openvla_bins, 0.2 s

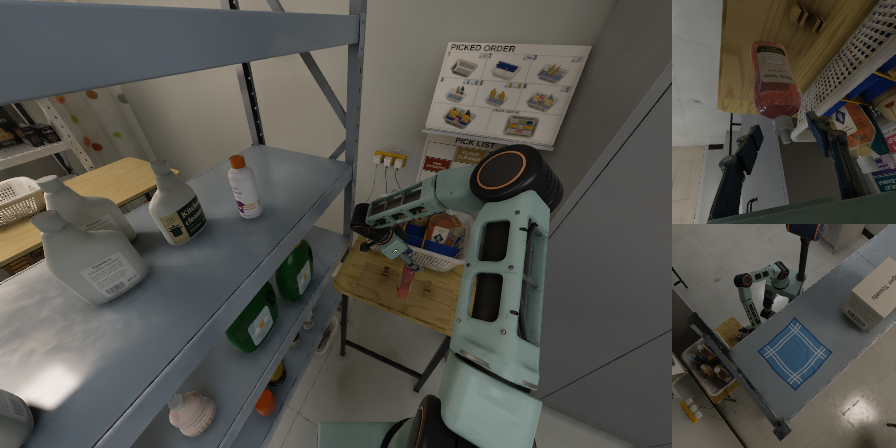R 259 119 816, 66 47 59, -21 -64 74, 70. Base. Head 0 40. Camera 1536, 0 -76 -65

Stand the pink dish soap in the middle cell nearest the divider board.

128 128 128 128 128 129 55 128 128 128 128 128
